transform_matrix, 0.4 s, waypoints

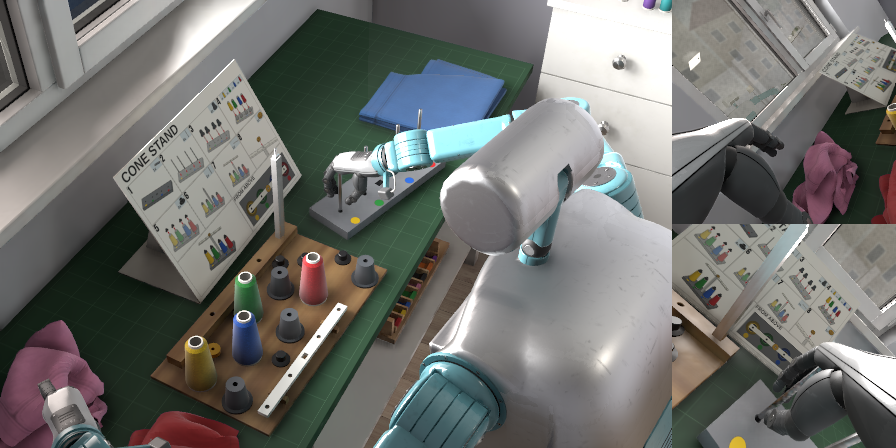R 631 -317 803, 22 2 -97, 97 9 22, 21, tips 15 30 124, 24 67 125, 6 64 125. L 513 460 996, 34 -14 -93, -88 31 -37, 96, tips 15 12 123, 21 -106 124, 4 -106 125. Base. Camera -173 812 2034, 43 -59 -69, -81 -59 0
right matrix: -0.089 0.971 0.223 0.631 0.996 0.086 0.024 -0.317 0.005 0.224 -0.975 0.803; gripper: 0.021; thumb: 0.015 0.030 0.124; index: 0.024 0.067 0.125; middle: 0.006 0.064 0.125
left matrix: -0.342 -0.877 0.337 0.513 -0.940 0.310 -0.144 0.460 0.022 -0.366 -0.930 0.996; gripper: 0.096; thumb: 0.015 0.012 0.123; index: 0.021 -0.106 0.124; middle: 0.004 -0.106 0.125
base: 0.000 0.000 0.000

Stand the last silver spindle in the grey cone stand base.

right matrix: -0.085 0.978 0.190 0.627 0.996 0.083 0.017 -0.321 0.001 0.191 -0.982 0.827; gripper: 0.020; index: 0.024 0.064 0.126
left matrix: -0.342 -0.878 0.335 0.515 -0.940 0.311 -0.143 0.459 0.021 -0.364 -0.931 0.996
